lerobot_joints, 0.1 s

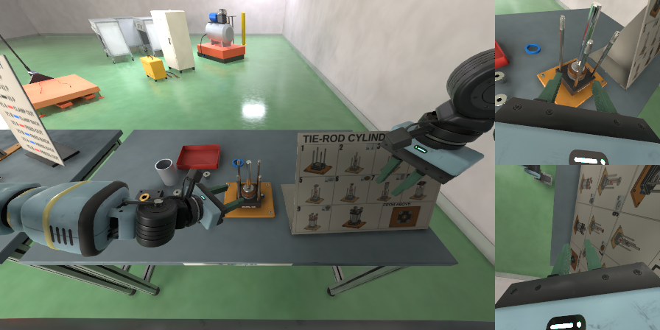R joints 120 65 -75 120 100 -104 121, 417 -310 220, 1 1 -100, 90 43 1, 26. L joints 109 46 -110 132 5 -43 -99, 470 48 99, 62 -62 -47, -71 -71 0, 57. Torso joints 414. Base. Head 0 45. Camera 191 0 503, 71 0 -71, 0 -100 0
{"right_j1.pos": 119.6, "right_j2.pos": 64.9, "right_j3.pos": -75.4, "right_j4.pos": 119.8, "right_j5.pos": 100.4, "right_j6.pos": -104.2, "right_j7.pos": 121.0, "right_grip.pos": 24, "left_j1.pos": 108.9, "left_j2.pos": 46.0, "left_j3.pos": -109.8, "left_j4.pos": 131.9, "left_j5.pos": 5.1, "left_j6.pos": -43.3, "left_j7.pos": -98.9, "left_grip.pos": 52, "t1.pos": 414.4, "forward.pos": 0.0, "left.pos": 0.0, "turn_left.pos": 0.0, "pan.pos": 0.3, "tilt.pos": 45.0}

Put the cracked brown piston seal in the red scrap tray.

{"right_j1.pos": 119.5, "right_j2.pos": 64.9, "right_j3.pos": -75.4, "right_j4.pos": 119.7, "right_j5.pos": 100.4, "right_j6.pos": -104.2, "right_j7.pos": 120.9, "right_grip.pos": 24, "left_j1.pos": 108.4, "left_j2.pos": 44.9, "left_j3.pos": -109.6, "left_j4.pos": 130.6, "left_j5.pos": 4.9, "left_j6.pos": -43.1, "left_j7.pos": -98.8, "left_grip.pos": 52, "t1.pos": 414.4, "forward.pos": 0.1, "left.pos": -0.1, "turn_left.pos": 0.0, "pan.pos": 0.3, "tilt.pos": 45.0}
